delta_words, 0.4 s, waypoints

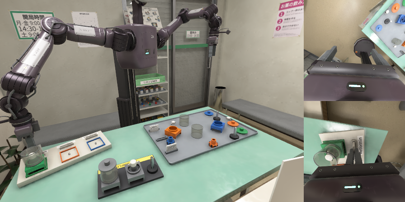R -520 379 507, 0 100 0, -60 0 80, 4. L 433 75 1104, 0 100 0, -53 0 -85, 110. Base. Camera 452, -2 35 94, 100 5 0

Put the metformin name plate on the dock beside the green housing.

R down 11 close 4 L right 0 tipaway 0 B500500500
